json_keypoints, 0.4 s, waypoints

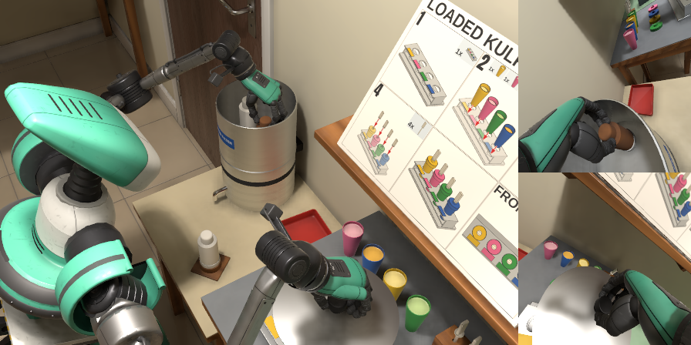R 456 -461 1024, 1 0 -100, 99 -16 0, 25, tips 14 26 124, 22 66 125, 4 67 125, -12 61 122, -28 63 109. L 632 130 894, 0 1 -100, -62 78 0, 28, tips 17 -27 124, 23 -68 125, 5 -70 125, -10 -43 56, -22 -41 51. Base. Camera 113 -866 1887, 31 61 -73, 88 -47 -2
{"right": {"points": [455.1, -461.1, 1144.3, 433.4, -457.4, 1024.1, 478.0, -464.6, 1024.4], "thumb": [14.1, 25.9, 123.9], "index": [21.7, 65.5, 125.1], "middle": [3.8, 66.6, 125.1], "ring": [-12.4, 60.9, 121.8], "little": [-28.0, 62.9, 109.3]}, "left": {"points": [631.9, 128.9, 1014.4, 617.4, 148.3, 894.5, 647.0, 111.0, 894.3], "thumb": [17.2, -26.5, 123.7], "index": [23.1, -68.0, 125.0], "middle": [5.5, -70.2, 124.7], "ring": [-10.2, -42.7, 55.7], "little": [-21.9, -41.4, 50.8]}, "base": [0.0, 0.0, 0.000]}

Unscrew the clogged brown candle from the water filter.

{"right": {"points": [455.2, -461.3, 1145.2, 441.1, -458.8, 1025.1, 470.7, -463.6, 1025.3], "thumb": [15.2, 49.6, 116.0], "index": [20.0, 53.6, 121.2], "middle": [4.4, 55.3, 120.3], "little": [-27.9, 62.9, 109.3]}, "left": {"points": [634.9, 132.3, 1016.4, 637.5, 156.1, 896.4, 634.1, 108.3, 896.4], "thumb": [16.8, -26.6, 123.6], "index": [23.0, -67.7, 124.9], "middle": [5.5, -68.9, 124.7], "ring": [-10.4, -43.0, 55.3], "little": [-21.5, -41.4, 50.9]}, "base": [0.7, 0.0, 0.000]}
